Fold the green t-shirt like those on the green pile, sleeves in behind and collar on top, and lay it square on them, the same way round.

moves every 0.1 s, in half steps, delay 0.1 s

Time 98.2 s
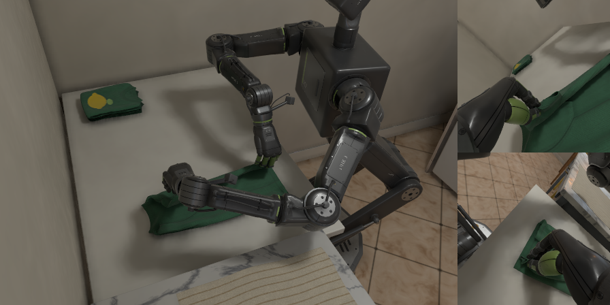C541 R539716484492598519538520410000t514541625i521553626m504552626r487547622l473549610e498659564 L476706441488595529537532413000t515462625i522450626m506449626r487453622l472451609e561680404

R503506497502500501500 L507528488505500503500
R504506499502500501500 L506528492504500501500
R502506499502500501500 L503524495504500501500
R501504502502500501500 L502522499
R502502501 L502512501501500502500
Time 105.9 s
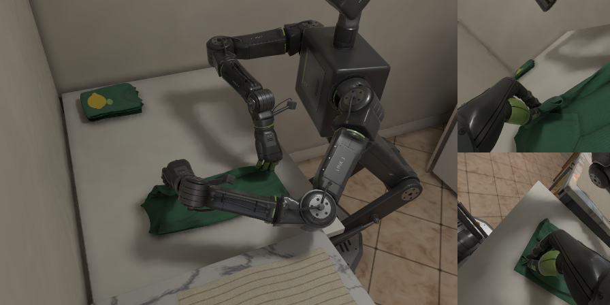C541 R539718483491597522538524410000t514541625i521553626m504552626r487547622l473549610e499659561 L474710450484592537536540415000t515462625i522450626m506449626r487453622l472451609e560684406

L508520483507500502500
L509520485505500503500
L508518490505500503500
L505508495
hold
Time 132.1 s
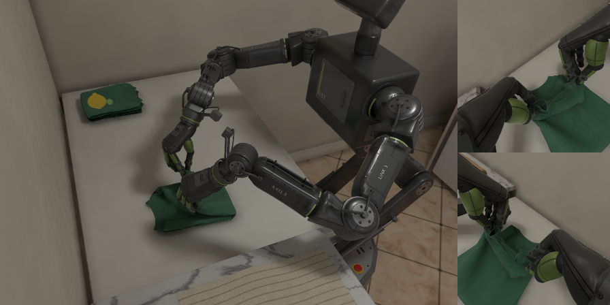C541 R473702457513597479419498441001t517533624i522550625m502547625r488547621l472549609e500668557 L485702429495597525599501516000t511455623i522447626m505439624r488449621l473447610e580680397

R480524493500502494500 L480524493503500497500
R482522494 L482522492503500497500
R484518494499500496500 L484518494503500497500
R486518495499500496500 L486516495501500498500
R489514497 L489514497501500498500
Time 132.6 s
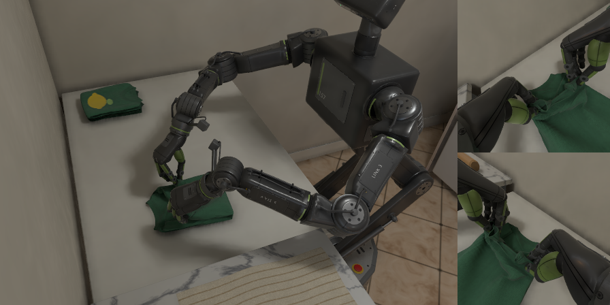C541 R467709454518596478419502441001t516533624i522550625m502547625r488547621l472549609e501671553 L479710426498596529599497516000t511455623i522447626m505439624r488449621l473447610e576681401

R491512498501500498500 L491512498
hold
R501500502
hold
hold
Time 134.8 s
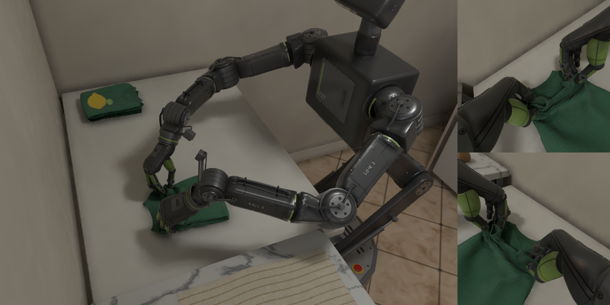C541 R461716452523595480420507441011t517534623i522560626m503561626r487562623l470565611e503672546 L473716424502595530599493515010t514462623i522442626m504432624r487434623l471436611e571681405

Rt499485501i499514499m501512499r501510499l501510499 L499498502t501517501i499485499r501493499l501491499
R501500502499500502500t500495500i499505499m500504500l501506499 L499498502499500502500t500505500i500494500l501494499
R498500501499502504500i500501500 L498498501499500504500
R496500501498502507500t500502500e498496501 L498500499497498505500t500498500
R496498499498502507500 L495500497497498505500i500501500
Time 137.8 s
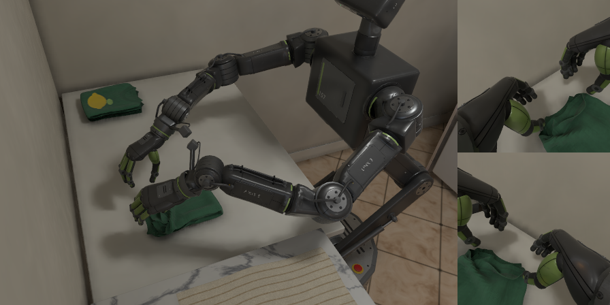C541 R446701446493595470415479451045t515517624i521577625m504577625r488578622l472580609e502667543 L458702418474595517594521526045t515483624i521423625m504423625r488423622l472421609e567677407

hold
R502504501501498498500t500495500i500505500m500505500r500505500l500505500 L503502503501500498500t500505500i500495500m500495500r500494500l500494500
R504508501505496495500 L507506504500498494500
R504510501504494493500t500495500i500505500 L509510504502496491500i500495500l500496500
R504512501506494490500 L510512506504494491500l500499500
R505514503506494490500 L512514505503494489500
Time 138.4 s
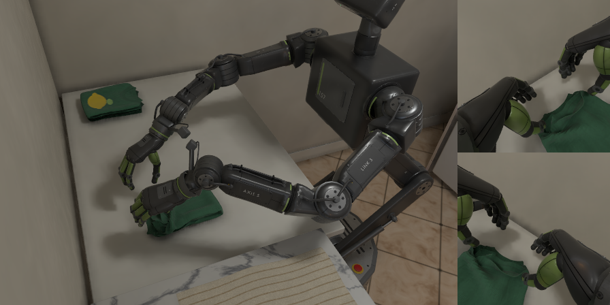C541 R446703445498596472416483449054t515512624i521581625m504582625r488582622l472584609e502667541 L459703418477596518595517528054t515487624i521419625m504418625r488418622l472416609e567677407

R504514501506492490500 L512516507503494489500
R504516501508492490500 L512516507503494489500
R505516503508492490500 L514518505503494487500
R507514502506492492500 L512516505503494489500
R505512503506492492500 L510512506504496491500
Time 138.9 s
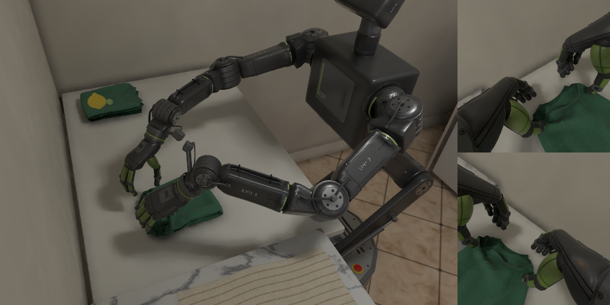C541 R448709446509597479419495442055t515512624i521582626m504582625r488582622l472584609e504666536 L462709419487597520594506534055t515488624i521418625m504418625r488417622l472415609e566678408

R506510500504494493500 L510510506502496491500
R504508501503496495500 L507508504500496494500
L505502503501498496500
R503498503
R503496503500500500500 L502496501
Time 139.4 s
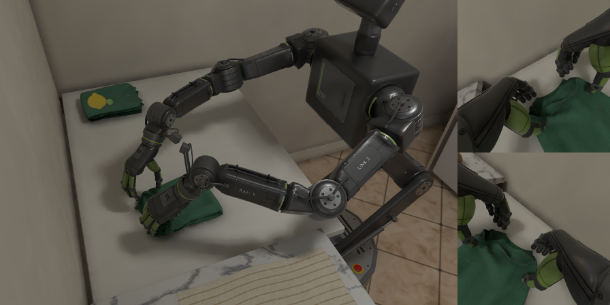C541 R449712446516597483422502438055t515512624i521582625m504582625r488582622l472584609e506666531 L464712420493597522593498537055t515488624i521418625m504418625r488417622l472415609e565678409

hold
hold
hold
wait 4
R503502503 L502504501
R503508503 L503510503
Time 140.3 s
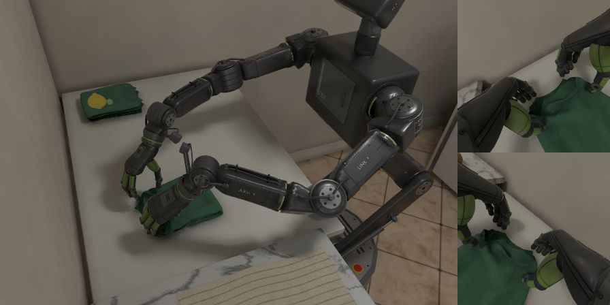C541 R449712446516597483422502437055t515512624i521582626m504582625r488582622l472584609e506666532 L464712420493597522593498537055t515488624i521418625m504418625r488417622l472415609e565678409

R503516503 L503516503
R505518503 L503518503
R505520505 L503520503
R505520505 L503520503
R505520505 L503520503
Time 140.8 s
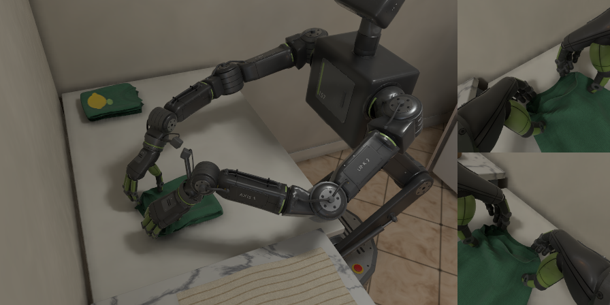C541 R449717446516597483422502438055t515512624i521582625m504582625r488582622l472584609e506669532 L464717420493597522593498537055t515488624i521418625m504418625r488417622l472415609e566680410

R505520503 L502518501
R505516503 L502514501
R505512503 L502512501
L502510501t500501500
R502510501
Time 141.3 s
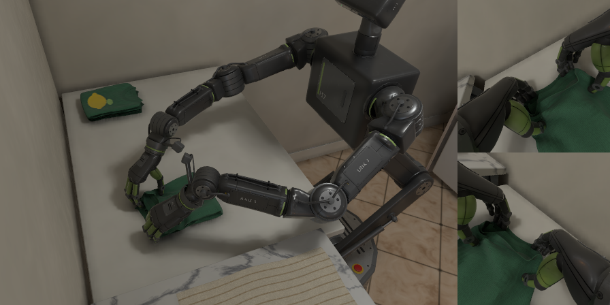C541 R450720446516597483422502438054t515513624i521582626m504582625r488582622l472584609e507671532 L465721421493597522593498537055t515488624i521418625m504418625r488417622l472415609e566682410

hold
Rt500498501
Lt499501501m499499501
Rt500505500i500495500m500495500r500495500l500495500 Lt500495500i500505500m500505500r500505500l500505500
hold
Ri500495500m500495500r500495500 Li500505500m500505500r500505500l500505500
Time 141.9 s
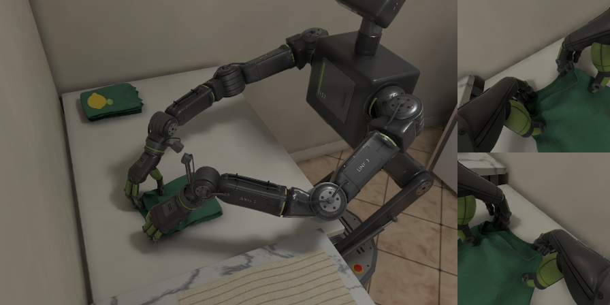C541 R450720447516597483422502438054t515513625i521582626m504581625r488582622l472584609e507671531 L465721421493597522593498537055t515488624i521418625m504418625r488418622l472416609e566682411

Rt500505500i500495500m500495500r500495500l500495500 Lt500495500i500505500m500505500r500505500l500505500
Ri500495500m500495500r500495500l500495500 Li500505500m500505500r500505500l500505500
Rt499500500i500494500m500495500r500495500l500495500 Lt499500500i500505500m500505500r500505500l500505500
Ri500494500m500495500r500495500l500495500 Li500505500m500505500r500505500l500505500
Ri500494500m500495500r500495500l500495500 Li500505500m500505500r500505500l500505500
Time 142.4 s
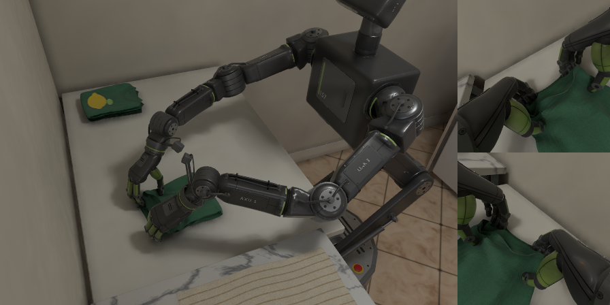C541 R450720447516597483422502437044t515514624i521573626m504573625r488573622l472575609e507671531 L465721421494597522593498537045t515487624i521427625m504427625r488426622l472425609e566682411

Ri500494500m500495500r500495500l500495500 Lt500499500i500505500m500505500r500505500l500505500
Rt500501500i500494500m500495500r500495500l500495500 Li500505500m500505500r500505500l500505500
Ri500494500m500494500r500495500l500495500 Li500505500m500505500r500506500l500505500
Ri500494500m500494500r500495500l501494500 Li500505500m500505500r500505500l500505500
Ri500494500m500494500r500495500l501494500 Li500506500m500505500r500506500l500505500
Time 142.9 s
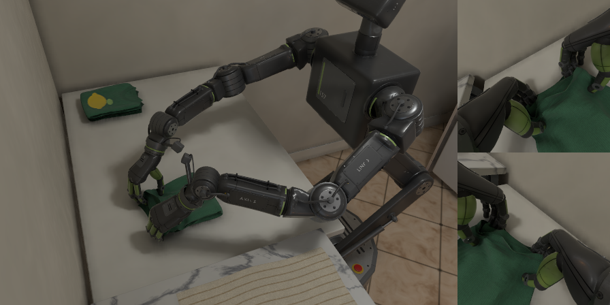C541 R450720446516597483422502437037t515513624i521564626m504566626r488566622l472568609e507671531 L465721421494597522593498537039t515488624i521434626m504434625r488434622l472432609e566682411

Ri500494499m500494499r500495500l500495500 Li500506500m500505500r500506500l500505500
Ri500493499m500494499r500495500l500495500 Li500506500m500505500r500506500l501505500
Ri500494500m500494500r500494500l500495500 Li500506500m500505500r500506500l501505500
Rm500495500r500494500l500495500 Li500506500m500505500r500506499l500505500
Ri500495500m500494500r500494500l500495500 Li500507499m500506499r500506499l500505500
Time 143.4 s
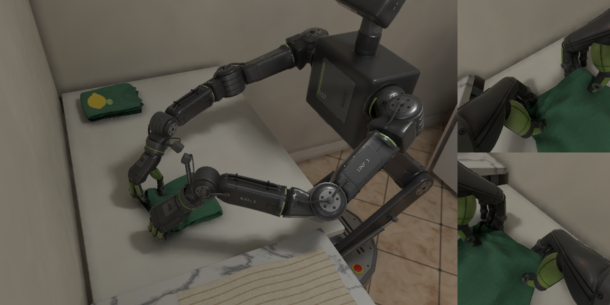C541 R450721446516597483422502437029t515513624i521555625m504558625r487559622l472559609e507671531 L465721421494597522593498537031t515488624i521442626m504441626r488442622l473440609e566682411

Ri500494499m500494499r500494499l500495500 Li500507499m500506499r500506500l500505500
Ri500494499m500494500r500494499l500494500 Li500507499m500506500r500505500l500505500
Ri500495499m501494500r500494499l500494500 Lm500505500r500505500l500505500
Rm501494499r500495500 Li500505499m500505500r500504500l500505500
Rt501520498i499494497m501496497 Lt500488500m500502499
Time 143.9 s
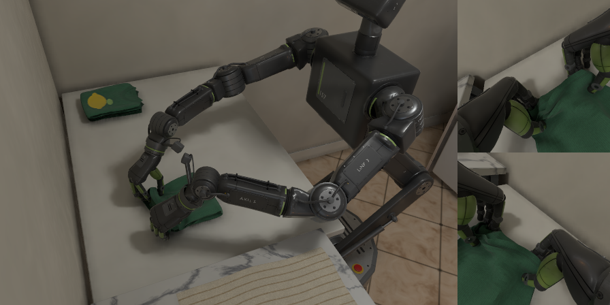C541 R450721446516597483422502437023t515512624i521549625m504551626r487551622l472551610e507671531 L465721421493597522593498537024t516488624i521450625m504448626r488450622l472448609e566682411

Rt502534493i498487494m500493495 Lt501473496i499510496m500505497
Rt504545486i498482491m501491494 Lt502460490i498516492m501509495
Rt503537487m501490496 Lt503457486i497519490m501511495
Rt503535487m501490496 Lt502463486m501511495
Rt503535486i498484491 Lt502464486m500511495
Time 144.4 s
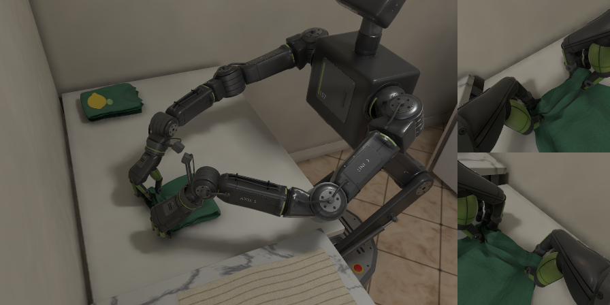C541 R450721446516597483422502437003t516527623i521544624m506546623r487548622l472549609e507671531 L465721421493597522593498537006t517475624i521455624m506452624r488453622l472451609e566682411

Rt503536486i498483491 Lt502463486
Rt503537485 Lt502463485
Lt502462485
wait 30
R503500503 L502500501498500501500
R503492505499502502500 L504490501499500502500
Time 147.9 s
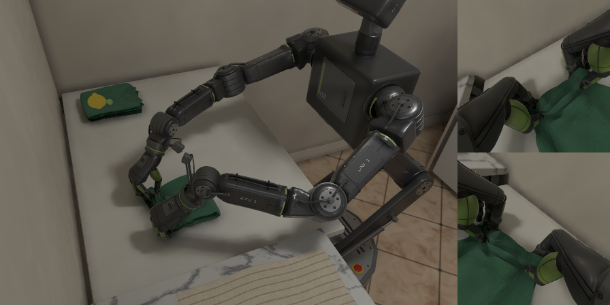C541 R450721446516597483422502437002t516528624i521546624m503545624r487548622l472549609e507671531 L465721421493597522593498537005t517473624i521453624m502453625r488453622l472451609e566682411

R505482505 L507482502497498503500
R508474506499500504500e489486521 L509474504497498505500
R512466507497500505500e488486526 L512468505
R513464509497502505500 L512466507497498505500
R515466509497502505500 L512464507497498505500
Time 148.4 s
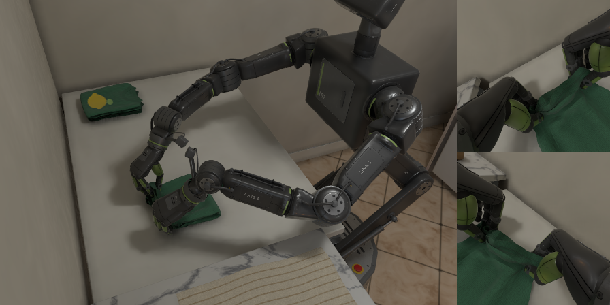C541 R451715447513597481421498438002t516529624i521546624m503545624r487547622l472549609e504669537 L466715421490597520593502538005t517473624i521453625m502453625r488453622l472451609e568682408

R515466509497500505500 L515466509497500505500e507488486
R517466510497500503500 L517464510497500505500
R520466511497502503500 L520466511497498505500
R520468513497502505500 L520470511
R520470513 L520472511499500502500
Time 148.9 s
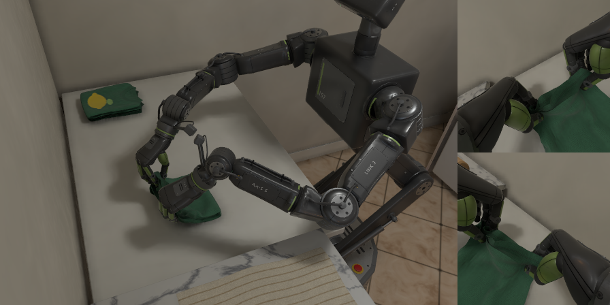C541 R455706450508597478421493440002t516529624i521546624m503545624r487547622l472549609e502668545 L470706424485597517592507539005t517472624i521453625m502452625r488453622l472451609e571680404

R520474511499500502500 L520474511499500504500
R517480510499500502500 L517478510
R512488507 L510486506498500501500
R505494503 L503494503
L502500501500500500500
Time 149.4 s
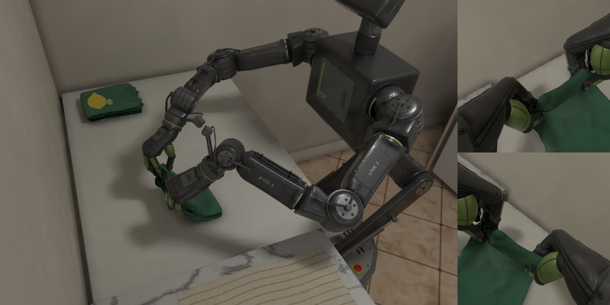C541 R459701452506597477421491440001t516529624i521546624m503545624r487547622l472549609e501666551 L474701426483597516592510539005t517472624i521453625m502452625r488453622l472451609e573679402

hold
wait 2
L501496502
L501494502
hold
hold
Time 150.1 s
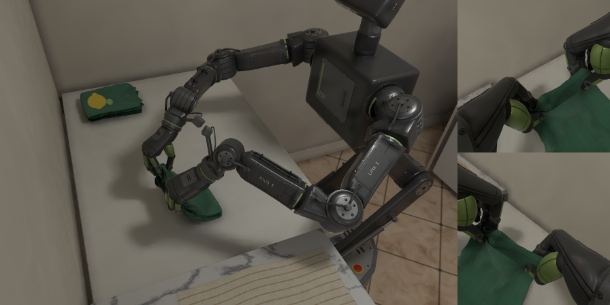C541 R459701452506597477421491440001t516529624i521546624m503545624r487547622l472549609e501666551 L474701426483597516592510539005t517472624i521453625m502452625r488453622l472451609e573679402

hold
R507486504499500504500 L507486504499500502500
R510474508500500506500 L513474509498500507500
R511466510500498506500 L515466511498500507500
R513464509498498507500 L516466512498500507500
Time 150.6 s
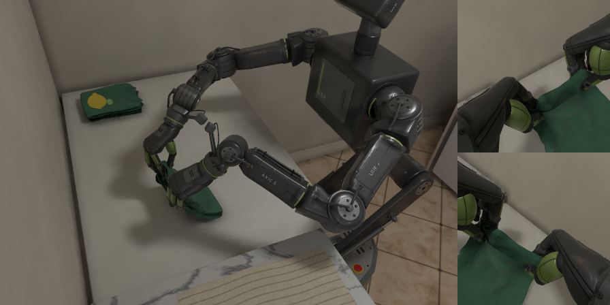C541 R460698453503597477421488440001t517529624i521546624m503545625r487547622l472549609e500666552 L475698427480597515591513539005t517472624i521453625m502452626r488453622l472451609e574679401

R511464510498498509500 L515464511498500509500
R509464512498498509500e496482516 L514464513498500509500
R509462510498498507500 L512464515498500509500
R507462513498498509500 L512462513496498509500
R505462513498498509500 L510460514496498509500
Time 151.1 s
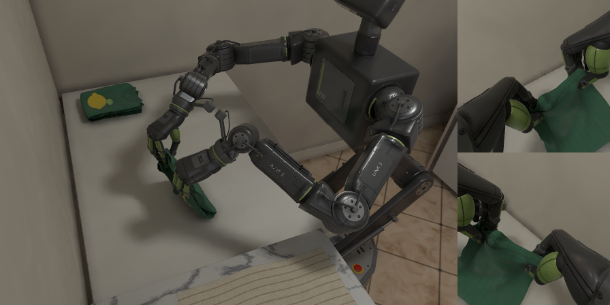C541 R462688455496597475423481439001t517530624i521547624m503545625r487547622l472549609e499662556 L478689430472595513590521539005t517472624i521452625m502452626r488453622l472451609e576678400

R503462512496498509500 L508462514496500509500e497486497
R501462512497498511500 L506464515495500512500
R501466512497498511500 L506466515495498512500
R499468513494498510500 L502468516497498511500
R496470516494498510500 L498470515497500511500
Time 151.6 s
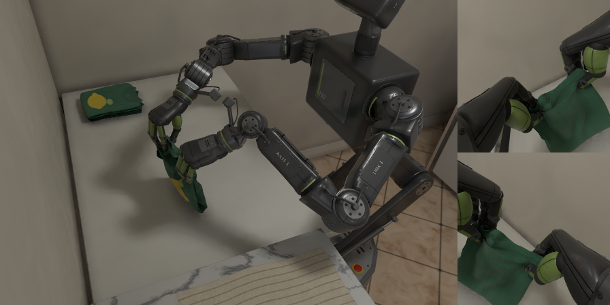C541 R462679458487595471427471438001t517530624i521547624m503545625r487547622l472549609e499659561 L479679434463592508587532539004t517472624i521452625m502452626r488453622l472451609e575676399

R494474516494496510500 L494472516495498514500
R488474518492496510500 L492474518493498514500
R482476519492496510500 L487476522493498512500
R475476523492496510500 L480476526493498512500
R470478526492498510500 L475478531493496512500
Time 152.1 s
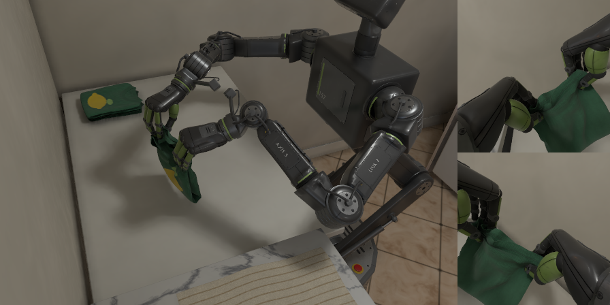C541 R458672462479591465432460438001t517530624i521547625m503545625r487547622l472549609e499659567 L475672438452588502581544538004t517471624i521452625m502452626r488453622l472451609e572675401

R464478530492498510500e503494528 L472478534493496512500
R461480533493496512500 L466478538493496514500
R459480533493496512500 L464482538491496513500e467490533
R455482532492498510500 L462482539491496513500
R451484533492498510500 L459484540493498512500
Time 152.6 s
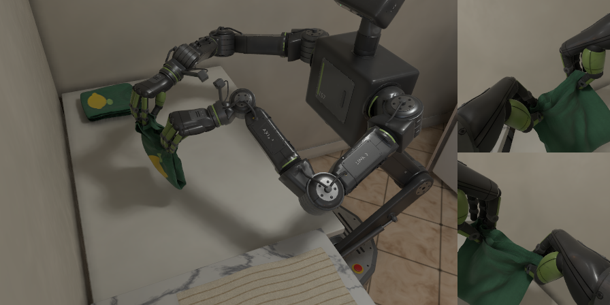C541 R446667470471586457439449440001t517530624i521547625m503546625r487547622l472549609e500658575 L465667448442581494574556537004t517471624i521451625m502452626r488453622l472451609e563674410

R449488534492498510500 L457488540492498510500
R450488531492496510500 L458488538490496511500
R450490531492496510500 L458488538491496513500
R450490531494498510500 L458490538492496510500
R454492529494498510500 L460492535492496510500e473484546
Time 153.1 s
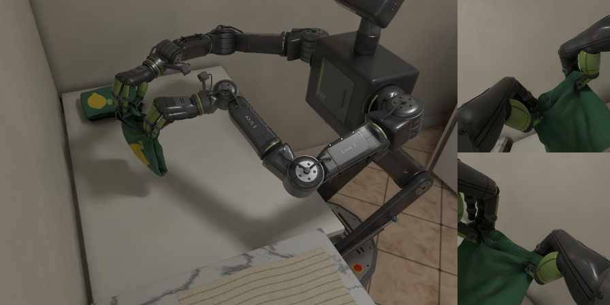C541 R431664479465580450445440442001t517530624i521547625m503546625r487547622l472549609e501659579 L452664458435574485567566534004t517471624i521451625m502452626r488453622l472451609e553671422

R455494526494498510500 L460494531494496510500
R457496526496500509500 L464496528494498510500
R462496520496500507500 L468498527494498508500
R480496511 L481496515
R497498503499500502500
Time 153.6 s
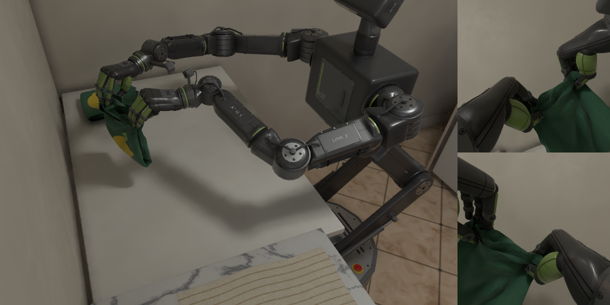C541 R418663485460574446451433444001t517530624i521547625m503546625r487547622l472549609e501660578 L441663466430569479562572532004t517471624i522451625m502452626r488453622l472451609e547668435

hold
hold
hold
hold
R504496499 L503498497
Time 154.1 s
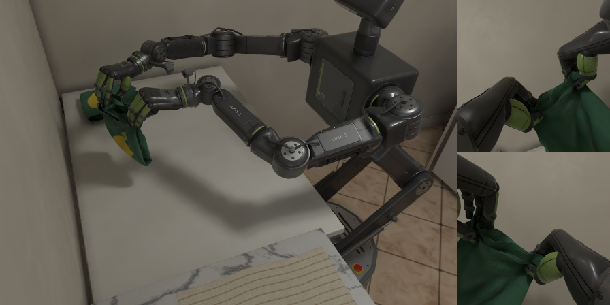C541 R418663485460574446451433445001t517530624i521547625m503546625r487547622l472549609e501660578 L441663466430569479561572532004t517471624i522451625m502452626r488453622l472451609e547668436

R505496497
L503498497
hold
hold
hold
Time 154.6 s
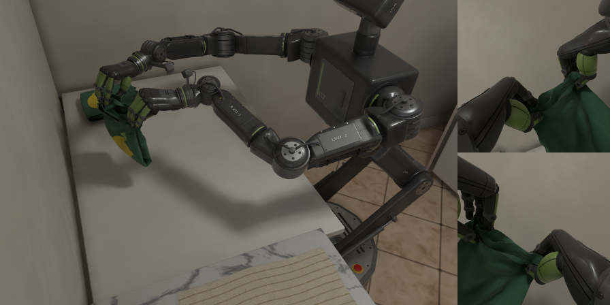C541 R418663485460574446451433445001t517530624i521547625m503546625r487547622l472549609e501660578 L440663466430569479561572532004t517471624i522451625m502452626r488453622l472451609e547668436

hold
hold
hold
hold
B502499497
B508495487
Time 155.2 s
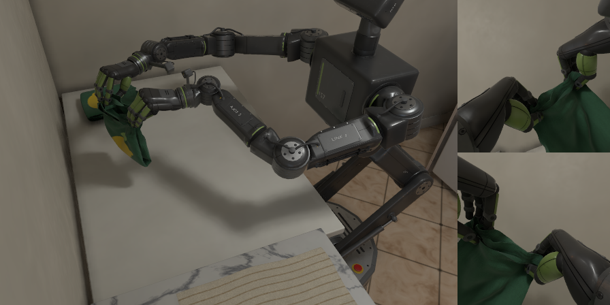C541 R418663485460574446451433445001t517531624i521547625m503546625r487547622l472549609e501660578 L440663466430569479561572532004t517471624i522451625m502452626r488453622l472451609e547668436

B518489471
B527482456
B535477444
R497504505499498498500 B539474436
B542472431
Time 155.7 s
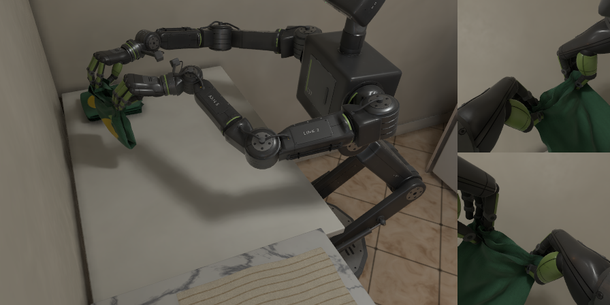C541 R403663512453574452444433451001t517531624i521547625m503546625r487547622l472549609e497661593 L423663489428569488565572524004t517471624i522451625m502452626r488453622l472451609e524668447

B541472432
B538474436
B533477444
B527482455
B518488470
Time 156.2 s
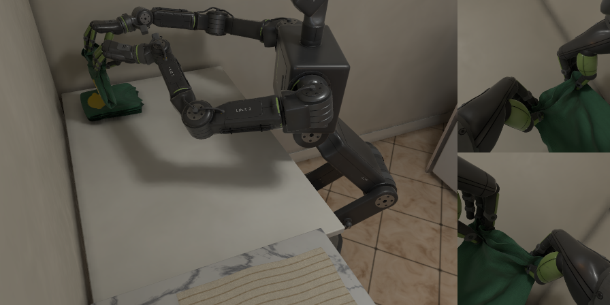C541 R383664570443574464434433466001t517531624i521547625m503546625r487547622l472549609e495660626 L397663544428569506569572507004t518471624i522451625m502452626r488453622l472451609e485668476

B509495485
hold
hold
hold
hold
